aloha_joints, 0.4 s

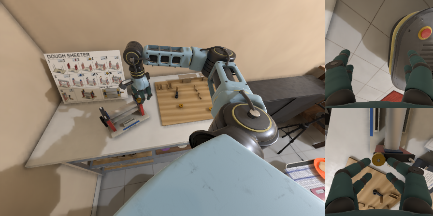R joints 88 60 -83 107 -89 94 -129, 461 -254 950, 0 1 -100, 100 -8 -1, 32, tips 18 -24 131, 19 24 131, -19 24 131, -19 -24 131. L joints -13 22 -45 42 -163 18 -58, 93 291 373, 0 0 -100, 0 -100 0, 112, tips 19 66 131, 19 -66 131, -19 -66 131, -19 66 131. Torso joints 662. Base. Head -44 52. Camera 107 -52 1356, 44 -44 -78, -70 -72 0
[-0.229, 0.382, -0.792, 0.733, -2.837, 0.317, -1.005, 1.00, 0.019, 0.066, 0.131, 0.019, -0.066, 0.131, -0.019, -0.066, 0.131, -0.019, 0.066, 0.131, 1.529, 1.044, -1.456, 1.865, -1.561, 1.648, -2.243, 0.29, 0.018, -0.024, 0.131, 0.019, 0.024, 0.131, -0.019, 0.024, 0.131, -0.019, -0.024, 0.131, 0.662, 0.000, 0.000, 0.000, -0.774, 0.899]

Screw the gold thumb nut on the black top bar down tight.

[-0.231, 0.384, -0.791, 0.739, -2.840, 0.319, -1.003, 1.00, 0.019, 0.066, 0.131, 0.019, -0.066, 0.131, -0.019, -0.066, 0.131, -0.019, 0.066, 0.131, 1.551, 0.997, -1.483, 1.816, -1.562, 1.641, -2.814, 0.28, 0.018, -0.024, 0.131, 0.019, 0.025, 0.131, -0.019, 0.024, 0.131, -0.019, -0.024, 0.131, 0.662, 0.000, 0.000, 0.000, -0.774, 0.899]
